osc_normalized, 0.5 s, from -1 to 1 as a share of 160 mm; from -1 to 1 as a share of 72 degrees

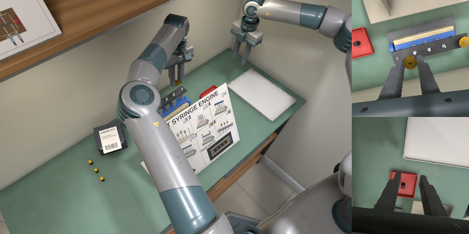R 719 -326 219, 0 0 -100, -98 -18 0, 38. L 726 0 237, -1 1 -100, -9 100 1, 26. Base. Camera 138 333 977, 49 -27 -83, -49 -87 0

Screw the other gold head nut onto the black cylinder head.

[0.000, 0.001, 0.001, 0.000, 0.000, 0.000, 0.40, 0.041, -0.127, 0.003, 0.000, -0.003, 0.484, 0.74, 0.000, 0.000, 0.000]
